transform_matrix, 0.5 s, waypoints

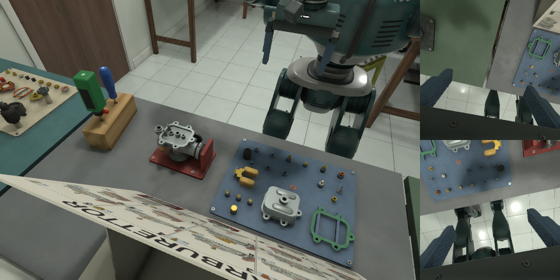R 328 -129 278, 0 0 -100, 0 -100 0, 110. L 485 257 310, 0 0 -100, 0 -100 0, 110. Base. Camera 862 -113 563, -63 -25 -73, -37 93 0
right matrix: 1.000 0.000 0.000 0.328 0.000 -1.000 0.000 -0.129 0.000 0.000 -1.000 0.278; gripper: 0.110
left matrix: 1.000 0.001 0.000 0.485 0.001 -1.000 -0.001 0.257 0.000 0.001 -1.000 0.310; gripper: 0.110
base: 0.000 0.000 0.000

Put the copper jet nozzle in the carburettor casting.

right matrix: 1.000 -0.009 0.000 0.330 -0.009 -1.000 0.000 -0.115 0.000 0.000 -1.000 0.265
left matrix: 1.000 0.001 0.000 0.479 0.001 -1.000 -0.001 0.262 0.000 0.001 -1.000 0.310
